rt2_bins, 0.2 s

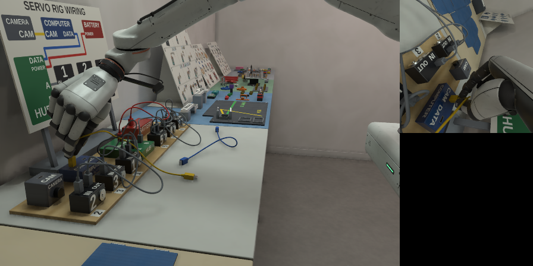R 864 88 82, 49 3 -87, -1 100 3, 0, tips 29 59 176, 30 80 176, 8 53 98, -14 52 85, -30 52 79. Base. Camera 402 775 344, 21 -94 -28, -98 -22 1

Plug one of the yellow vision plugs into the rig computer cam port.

0 128 128 125 128 128 128 255 129 130 127 128 128 128 128 128 128 128 128 128 128 128 128 128 128 128
